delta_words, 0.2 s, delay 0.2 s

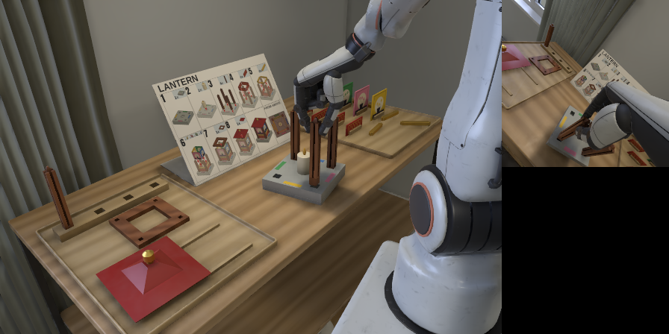R 133 386 870, -1 100 1, -86 -2 52, 3, tips 23 50 176, 23 84 178, 9 64 89, -14 61 79, -31 59 72. Base. Camera 585, -3 49 87, 100 6 0

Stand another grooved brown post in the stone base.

R right 1 down 11 tipaway 0 close 3t502523492i504478492m500500500r500500500l501500500 B500500500
